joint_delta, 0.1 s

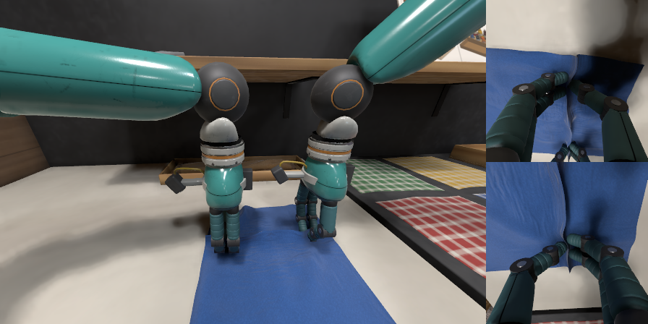R joints 110 49 -123 106 99 -45 72, 423 -157 17, 0 0 -100, 100 -4 0, 0, tips 0 -8 146, 12 8 147, -12 10 146. L joints 81 29 -75 93 77 -85 -102, 415 1 17, -3 0 -100, 100 -3 -3, 2, tips 0 12 145, 12 -6 147, -12 -8 146. Torso joints 479. Base. Head -5 22. Camera 200 -8 251, 92 -8 -38, -9 -100 0

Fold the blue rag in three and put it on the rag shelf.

R501497494498501505499499t500501500i500495500m500496500 L499499499496500501497498t500496500i500506500m500505500 B500500500
